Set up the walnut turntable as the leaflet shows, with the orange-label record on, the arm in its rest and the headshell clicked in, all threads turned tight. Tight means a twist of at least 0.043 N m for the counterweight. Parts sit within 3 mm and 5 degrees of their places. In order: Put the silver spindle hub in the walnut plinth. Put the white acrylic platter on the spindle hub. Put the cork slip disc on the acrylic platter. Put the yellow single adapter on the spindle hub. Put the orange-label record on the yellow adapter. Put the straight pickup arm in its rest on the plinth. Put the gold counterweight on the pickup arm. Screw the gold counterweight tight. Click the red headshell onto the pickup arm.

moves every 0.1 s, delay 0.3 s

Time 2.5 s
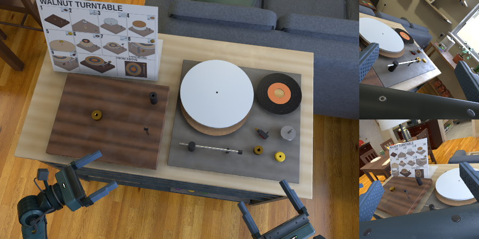C572 R548691264456507589589513543110e612748197 L451714283585507552550460423110e397763201

hold
B502502501
B507507503
B514514506
B520521509
B526526511
B530530512
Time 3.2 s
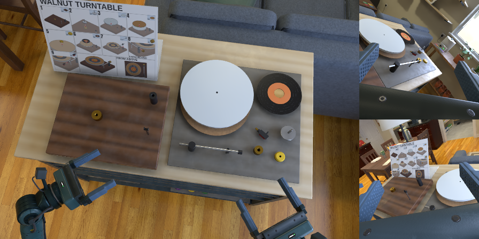C572 R547690266455507589589513544110e611748199 L449713285585507553551460424110e396763202

B532532513
B532533514
B532533514
B531532513
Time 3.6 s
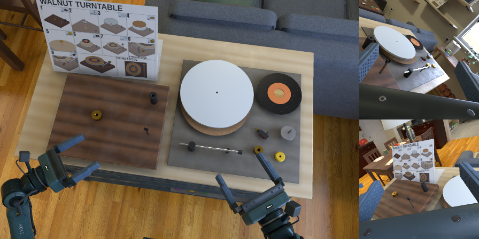C572 R534691283452507587587513547110e602748215 L436714298583507556554460426110e387763212

B527528512
B522522510
B516516507
B510510504
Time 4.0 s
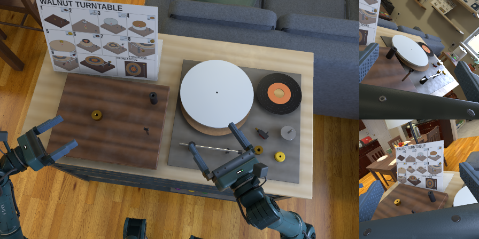C572 R518691301448507585585513550110e589748237 L419714312580507559556460428110e374763225

hold
hold
hold
hold
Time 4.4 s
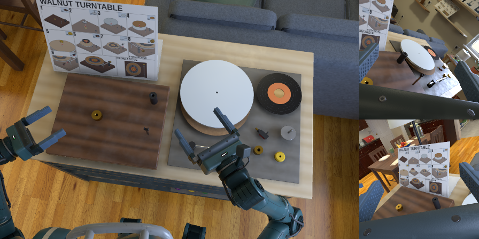C572 R510691309447507584584513552110e581748248 L412714318579507561558460429110e367763231

hold
hold
R503503502499501500500
R508509508497503499500e507497494
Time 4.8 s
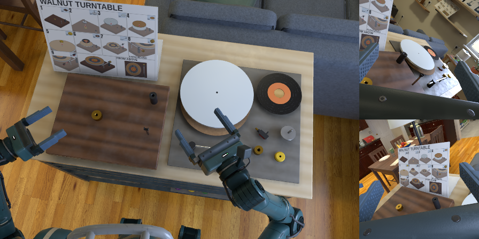C572 R511691309447507584584513552110e581748248 L412714318579507561558460429110e367763231

R516518515493505497500e515494489
R526527521490507496500e519492484
R536535525488509496500e523489477
R546541526487512496500e527485472
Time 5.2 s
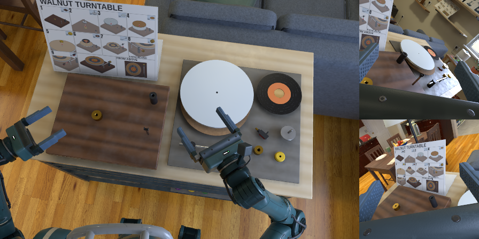C572 R513693311450511586586514549110e582747247 L412714318579507561558460429110e367763231

R557546523485515495500e528481468
R567549519484517494500e527477466
R574548514484518494500e525473466
R579545506485518494500e522472465
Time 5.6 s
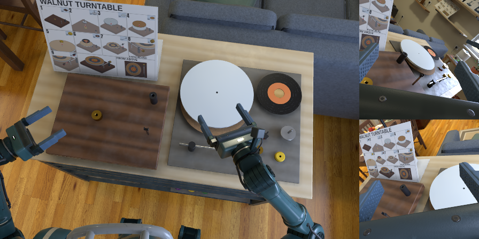C572 R531710322465530589593516532110e592742237 L412714318579507561558460429110e367763231

R581538499487518494500e518470467
R577531492489518495500e514472469
R570524488491516495500e510474474
R559518487492513495500e507478479
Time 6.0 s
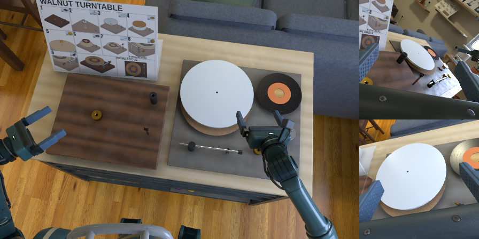C572 R564731327492553584599511502110e603731222 L412714318579507561558460429110e367763231

R544511488494510496500e504483486
R528506492497507498500
R513502496499503499500
hold
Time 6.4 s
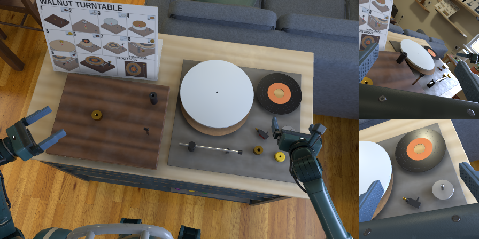C572 R593741322514563576598503479110e608719210 L412713318579507561558460429110e367763231

hold
R499500500500500500460
R499500500500500500460 L500500501498499501500
R500500500500500500460 L499500503496499503500
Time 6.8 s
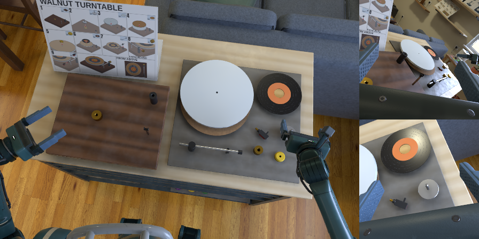C572 R598742320518564574597501475110e609716207 L412714318579507561558460429110e367763231

R500500500500500500460 L497501508493498506500
R500500500500500500460 L495501513490498508500
R500500500500500500460 L494500518488498509500
R500500500500500500460 L492500522487496510500
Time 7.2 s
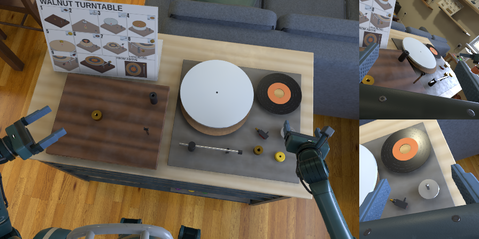C572 R598742320518564574597501475084e608716207 L412714319578512561560459431110e365761232

R500500500500500500464 L490499526487495510500
L490498529487494508500
L489497531487492504500
L488496531488490500500
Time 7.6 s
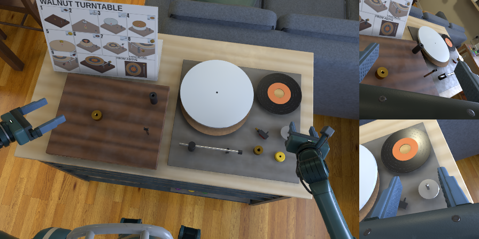C572 R598742320518564574597501475048e608716207 L409714328572534561569456443110e354746238

L488495530488489498500
L490495529488489496500
L493495525489489497500
L494497519490489499500
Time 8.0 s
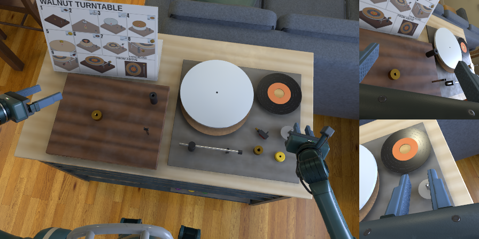C572 R598742320518564574597501475025e608716207 L404712341562549561577450461110e347726247

L496499511492491501500
L498500505495495501500
L499500502498498501500
L499500501
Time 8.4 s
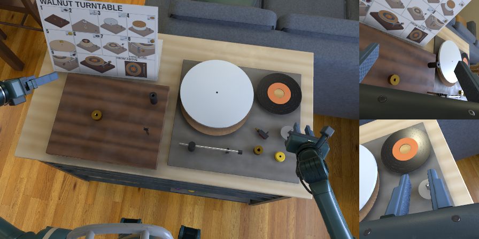C572 R598742320518564574597501475025e608716207 L400710351554558561580442484110e352723258

hold
L500500500500500500500
hold
R500503500e500504501 L500503500e501504501
R500509500e500511501 L500510500e501511501
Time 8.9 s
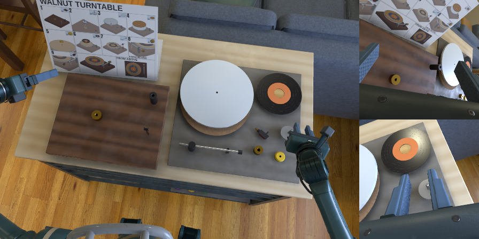C572 R598742320518564574597501475025e608716207 L400710352551560561581443488110e353722261

R500517501e500518501 L501518500e500518500
R500523501e500521501 L501523500e499521499
R500527500e500523500 L500526500e499523498
R500526499e500523499 L499526500e499523498
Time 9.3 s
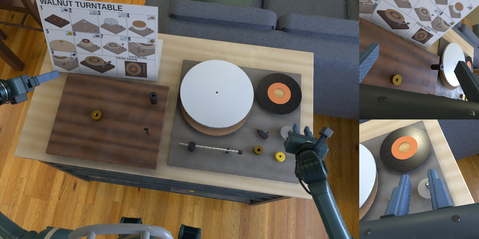C572 R598745320518564574597501475025e608718207 L400714352551560561581443488110e353724261

R500524500e500522500 L500523500e500523499
R500520500e500521501 L500520500e500521500
R500519500e500521501 L500519500e501521501
R500514500e500519501 L500515500e501519503
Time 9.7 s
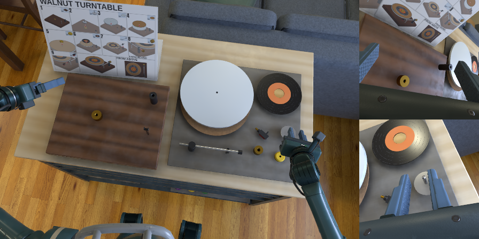C572 R598757320518564574597501475025e608728207 L400725352551560561581443488110e353734260

R500508500e500512501 Le501511503
L500501500
hold
hold
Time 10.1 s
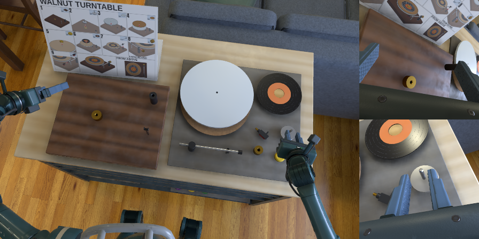C572 R598764320518564574597501475025e608738208 L400733352551560561581443488110e353743261

hold
R501504502
R502508505
R503515508500501500500
R504519511499501500497
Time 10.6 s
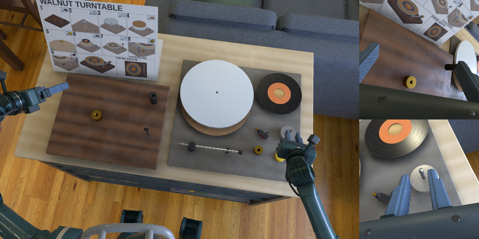C572 R598764320518564574597501475025e608738208 L400732352551560561581443488110e353744261

R504518511
R503513510500500499497
R502510508
R502506507
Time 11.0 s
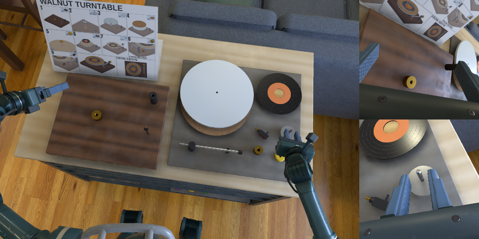C572 R599770324519565574597501475023e608743211 L400732352551560561581443488110e353744261

hold
R500501501
R500500500500500500480
hold
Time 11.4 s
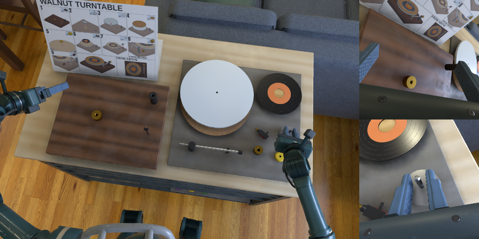C572 R601775327519565574597500475020e606747214 L400732352551560561581443488110e353744261

R500500500
hold
hold
hold
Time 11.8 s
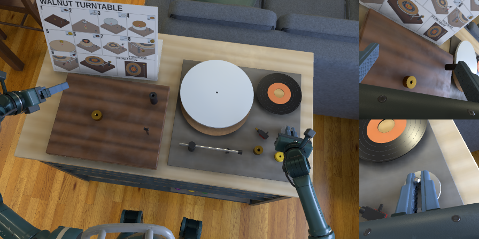C572 R601775328519565574597500475007e606747214 L400732352551560561581443488110e353744261

R500494500
R499486500
R497477500502499500500
R494471500503497500500
R485463501505493499500
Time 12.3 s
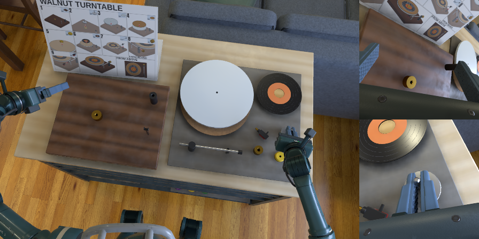C572 R601773328519565574597500475006e606747214 L400732352551560561581443488110e353744261

R476458502508489498500
R466461501508487499500
R458465501507486500500
R453472501507485501500
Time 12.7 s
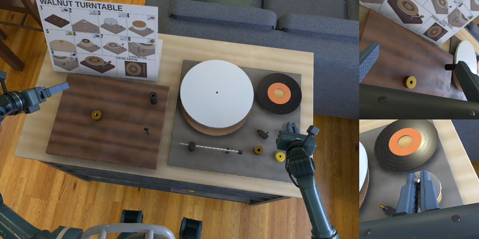C572 R596759328514560579598500482006e607744214 L400732352551560561581443488110e353744261

R450476501506485502500
R448480501505485502500
R446483501505484502500e495506518
R446486500504484503500
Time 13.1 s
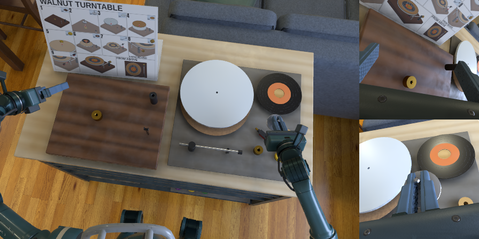C572 R577745329496551586600502504006e607743216 L400732352551560561581443488110e353744261

R446487499503485503500
R446490500502485503500
R446492500502485503500
R446493499501485503500
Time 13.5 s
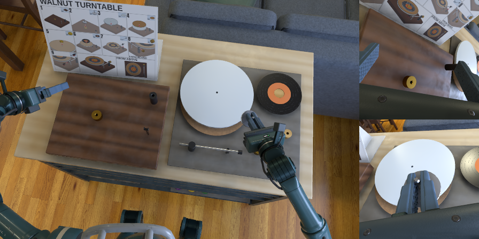C572 R553737329474545586596504527006e605746224 L400732352551560561581443488110e353744261

R445494499500486503500
R446496499500486503500
R446498499500486502500
R446499499499487501500
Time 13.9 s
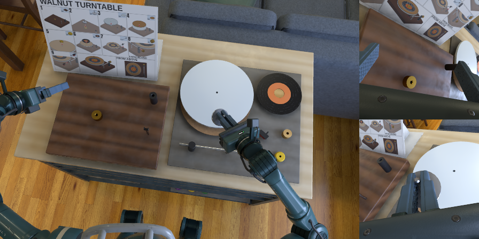C572 R529733329453541578587507548006e598751238 L400732352551560561581443488110e353744261

R446500499498487501500
R447501500498488500500
R448503500498489499500
R448505500497489499500
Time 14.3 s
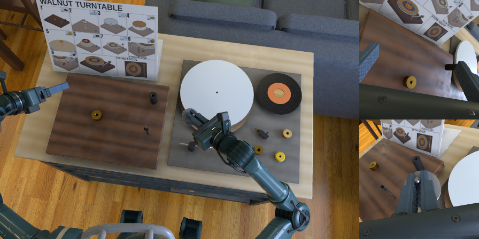C572 R504732328437541566575510565006e588753252 L400732352551560561581443488110e353744261

R448506500497490498500
R448508501498491497500
R449510501498492496500
R450513502498493496500
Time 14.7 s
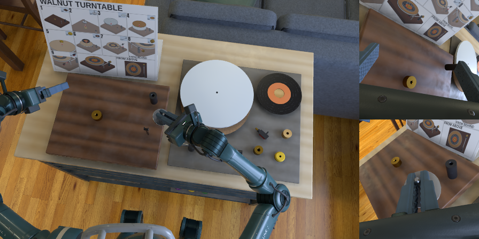C572 R481734328427544552563513577006e575753265 L400732352551560561581443488110e353744261

R451516504498494495500
R453519505499495493500
R456522506500497492500
R462526507501498491500
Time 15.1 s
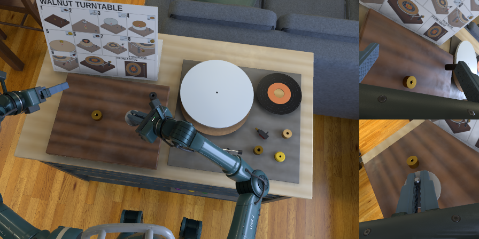C572 R458739329425551542554511584006e558751275 L400732352551560561581443488110e353744261

R470527508501499491500
R480521507501499493500
R489513505501500495500
R496506503
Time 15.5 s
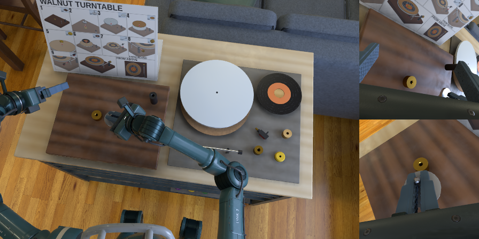C572 R439750332430561538550505586006e541747280 L400732352551560561581443488110e353744261

hold
hold
hold
hold
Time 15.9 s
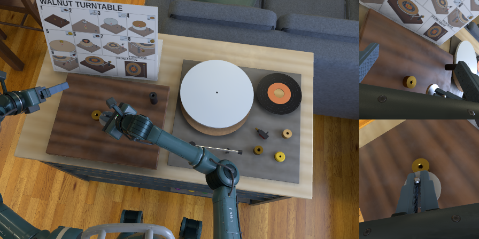C572 R435755333434564538550500587006e534746281 L400732352551560561581443488110e353744261

hold
R501499500
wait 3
R495501502
R490502505
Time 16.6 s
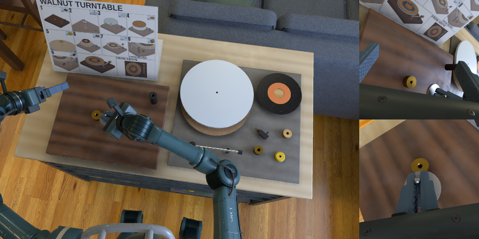C572 R435755333434564538550501586006e535746281 L400732352551560561581443488110e353744261

R484502509
R479502511
R478503512
R480504511
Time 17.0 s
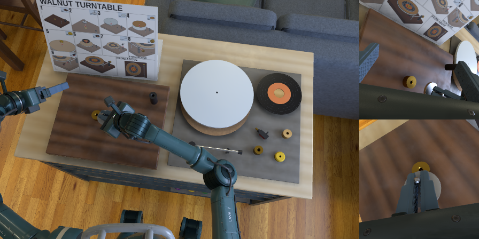C572 R432756335434564538550501587006e532746281 L400732352551560561581443488110e353744261

R487505507
R494506503
R498508501
R500510500
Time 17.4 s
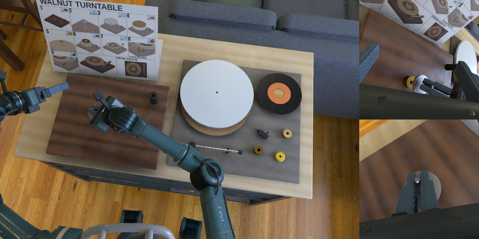C572 R423757340434565538550501587006e522743281 L400732352551560561581443488110e353744261

R500511500
R500511500
R500510500
R500508500
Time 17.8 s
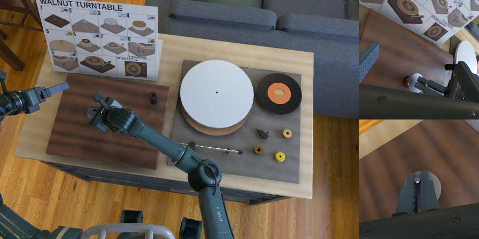C572 R422761340434564538550500586006e520744281 L400732352551560561581443488110e353744261

hold
R500504500
hold
hold
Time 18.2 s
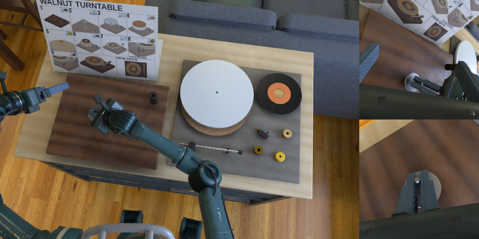C572 R422764340433564539550500586006e520746280 L400732352551560561581443488110e353744261

R500504500500500500524
hold
hold
hold
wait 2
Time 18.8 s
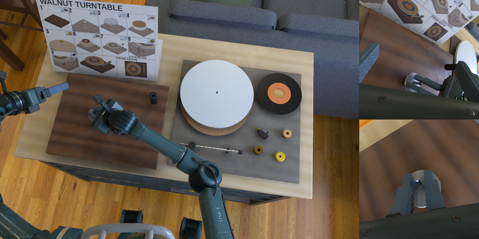C572 R422765340433564539550500587020e521747280 L400732352551560561581443488110e353744261

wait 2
R504497498 L502495500500499500496
R508490496 L507489500500499500488
R513481494 L518483501500499501500
R519476493499499500503 L528481502500499502492
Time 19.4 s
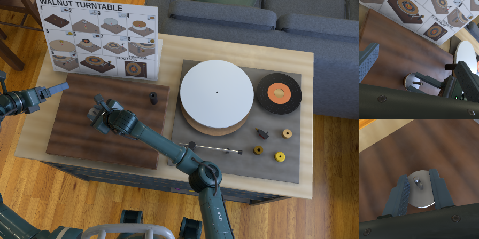C572 R422765340433564539550500587030e521747280 L400732352551560561581443488110e353744261

R530478496499498500500 L539485502500499502500
R540483500499498500500 L547491502500498502495
R547490504 L550497503
R551495505498501500503 L550501503501499501494
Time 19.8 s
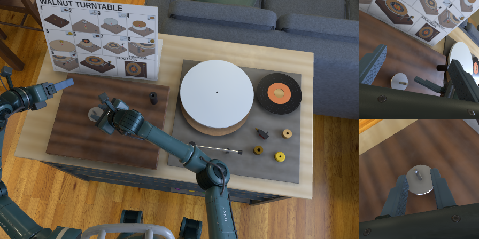C572 R429756338433564537549501587033e527745281 L409725352549561562582444490090e357742267

R552499505497504500500 L550505502501499501500
R552500505497505500500 L550508502500499501495
R553501506497506500500 L549510502
R553502506496506500500 L548511503500499501495
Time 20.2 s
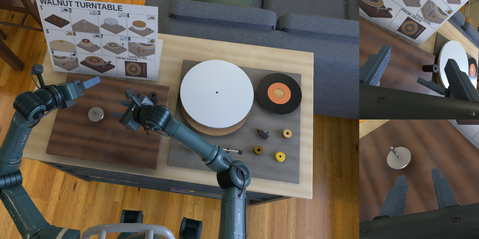C572 R451752339433565537550503586036e543745281 L431724354546562563584446491079e367742278

R553503506496507501500e531507486 L548513503
R553503506496509502503 L548515503501499501495
R552503507495510502500 L547518504
R552503507495510503500 L546519504500499501495
